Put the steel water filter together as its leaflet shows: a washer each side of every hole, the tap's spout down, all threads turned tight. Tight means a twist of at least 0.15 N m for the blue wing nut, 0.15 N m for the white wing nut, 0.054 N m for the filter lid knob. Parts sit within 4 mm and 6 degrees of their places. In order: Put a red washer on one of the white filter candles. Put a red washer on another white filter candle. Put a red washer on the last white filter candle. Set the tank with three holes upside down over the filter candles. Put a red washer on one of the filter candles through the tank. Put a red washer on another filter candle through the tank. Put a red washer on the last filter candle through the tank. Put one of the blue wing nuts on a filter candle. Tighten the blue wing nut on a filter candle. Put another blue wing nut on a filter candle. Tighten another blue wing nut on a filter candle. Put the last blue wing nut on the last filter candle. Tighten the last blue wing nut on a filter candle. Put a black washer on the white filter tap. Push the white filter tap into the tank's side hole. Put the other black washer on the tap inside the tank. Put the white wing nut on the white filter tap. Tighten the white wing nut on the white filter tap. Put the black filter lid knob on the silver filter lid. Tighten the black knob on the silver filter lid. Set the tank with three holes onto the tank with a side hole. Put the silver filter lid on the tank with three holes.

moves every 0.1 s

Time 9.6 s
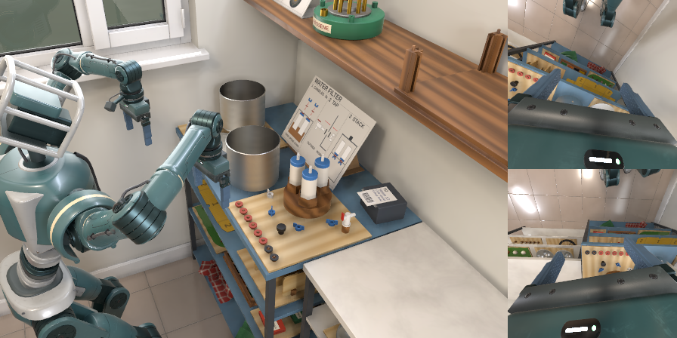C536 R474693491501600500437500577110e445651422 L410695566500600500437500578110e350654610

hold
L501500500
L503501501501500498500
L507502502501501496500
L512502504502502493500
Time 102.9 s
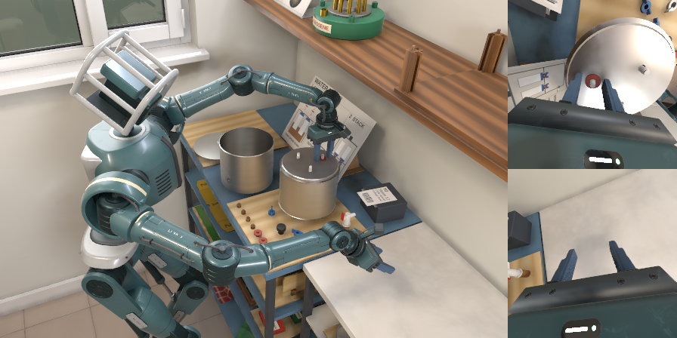C536 R594739476574564520527500404060e483701438 L560724577500600500409500459038e492667610

L499487498
L491477491
L481472483
L469480474
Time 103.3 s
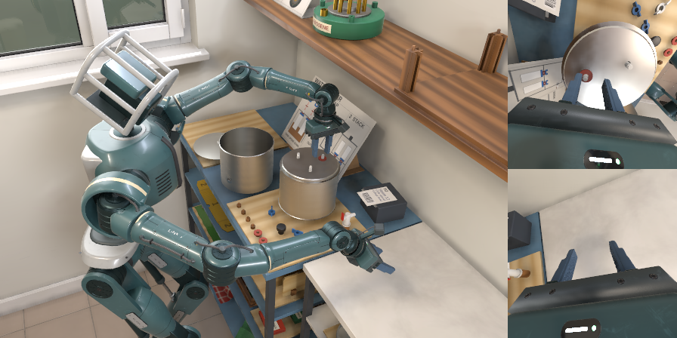C536 R594739476574564520527500404060e483701438 L556716573500600500409500459038e490662610

L461491467500500500503
L457499463
L457501462e491484500
L457505463
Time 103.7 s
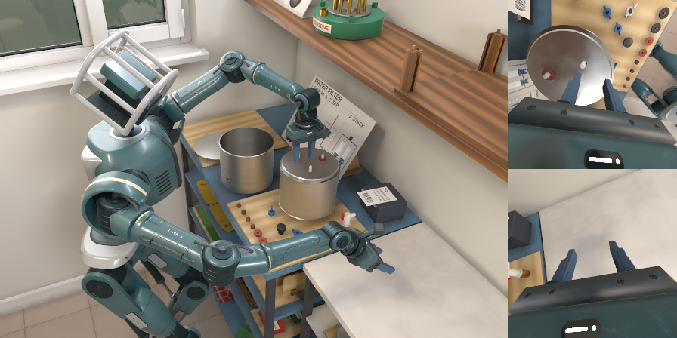C536 R594739476574564520527500404060e483701438 L539714559501600500409501459041e486655612

L458511464
L460519466
L463526468
L467535471
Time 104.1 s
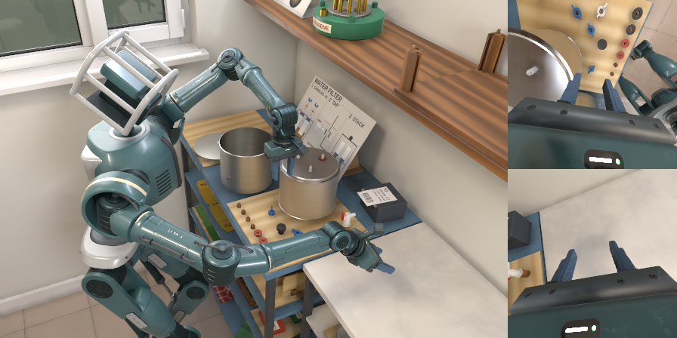C536 R594739476574564520527500404060e483701438 L523720546500600501409501458041e485653609

L471541475499500500503e508505484
L475546479e509508482
L478548481
L479550482
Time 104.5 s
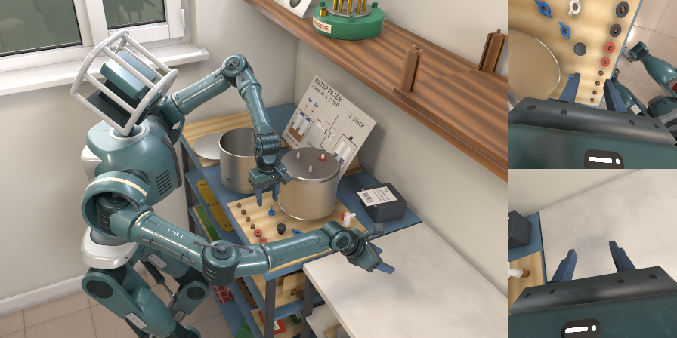C536 R594739476574564520527500404060e483701438 L511740536500600500409501458044e489656601

L481547484
L487537490
L494525496
L499512499
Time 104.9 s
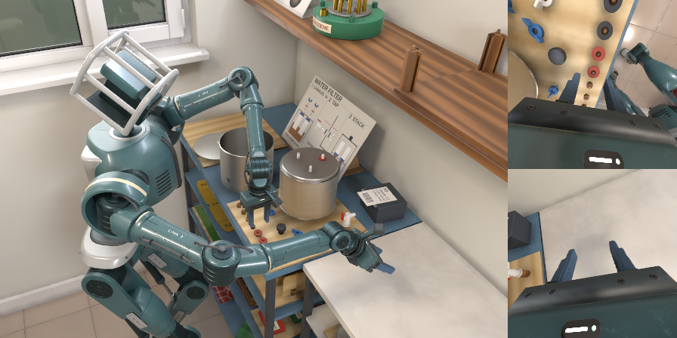C536 R594739476574564520527500404060e483701438 L505756531500600500409500458044e493663595

L500504500
hold
hold
L500505500
L499511500500501500496
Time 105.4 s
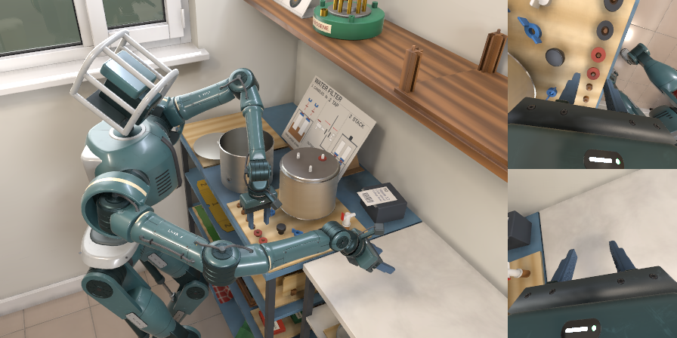C536 R594739476574564520527500404060e483701438 L505757531500600500409500458044e494664594

L499518500
L500521500e504509493
L500518500e503507493
L499511500
